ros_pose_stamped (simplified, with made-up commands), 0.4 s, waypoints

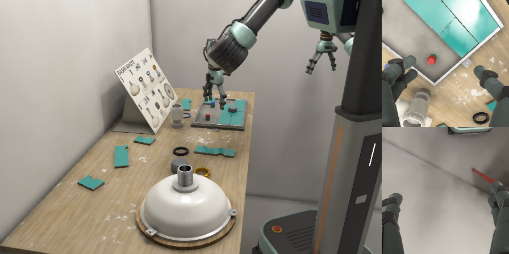R 432 -237 153, 0 0 -100, 0 100 0, 126, tips 0 -75 146, 12 74 147, -12 74 147. L 319 384 106, 4 -3 -100, -98 -19 -3, 85, tips 0 52 145, 12 -50 146, -12 -51 147. Base. Camera -942 918 643, 85 -29 -43, -32 -95 -1
right_pose: {position: {x: 0.4317, y: -0.2372, z: 0.1535}, orientation: {x: 0.000, y: -1.000, z: 0.000, w: 0.001}}
right_gripper: {position: 0.1261}
right_thumb: {thumb_x: 0.0000, thumb_y: -0.0749, thumb_z: 0.1456}
right_index: {index_x: 0.0115, index_y: 0.0737, index_z: 0.1467}
right_middle: {middle_x: -0.0115, middle_y: 0.0737, middle_z: 0.1467}
left_pose: {position: {x: 0.3195, y: 0.3837, z: 0.1059}, orientation: {x: -0.770, y: 0.637, z: -0.024, w: 0.002}}
left_gripper: {position: 0.0854}
left_thumb: {thumb_x: 0.0000, thumb_y: 0.0520, thumb_z: 0.1454}
left_index: {index_x: 0.0115, index_y: -0.0504, index_z: 0.1465}
left_middle: {middle_x: -0.0115, middle_y: -0.0506, middle_z: 0.1465}
base: {forward: 0.0000, left: 0.0000, turn_left: 0.000}

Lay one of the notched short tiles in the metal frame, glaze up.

right_pose: {position: {x: 0.4322, y: -0.2366, z: 0.1534}, orientation: {x: 0.000, y: -1.000, z: 0.001, w: 0.000}}
left_pose: {position: {x: 0.2529, y: 0.4663, z: 0.0685}, orientation: {x: -0.909, y: 0.416, z: -0.003, w: 0.000}}
left_thumb: {thumb_x: 0.0000, thumb_y: 0.0523, thumb_z: 0.1454}
left_index: {index_x: 0.0115, index_y: -0.0507, index_z: 0.1465}
base: {forward: 0.0001, left: -0.0001, turn_left: 0.000}
